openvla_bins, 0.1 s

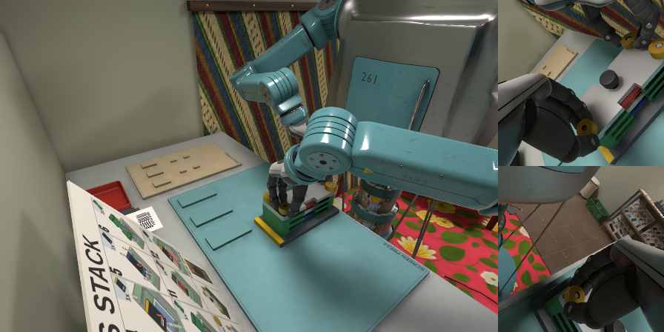R 159 18 638, -1 85 52, 84 29 -46, 18, tips 15 31 124, 24 64 125, 6 64 125. L 74 84 529, 0 86 51, 43 46 -78, 17, tips 17 -31 124, 24 -64 125, 6 -63 125. Base. Camera 443, 0 -86 -52

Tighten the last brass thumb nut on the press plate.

128 128 128 128 167 151 9 127 123 130 128 131 129 128 131 130 128 128 128 128 166 152 6 128 134 130 128 125 129 128 125 129 128 128 128
